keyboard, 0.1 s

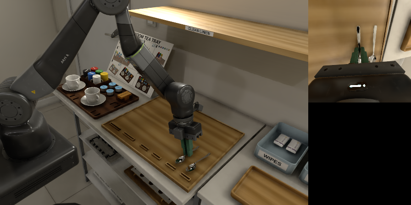R 145 574 601, 20 96 -18, 72 -27 -64, 7. Base. Camera 1459, 2 52 85, 100 -4 0

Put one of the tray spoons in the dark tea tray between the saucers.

> x7
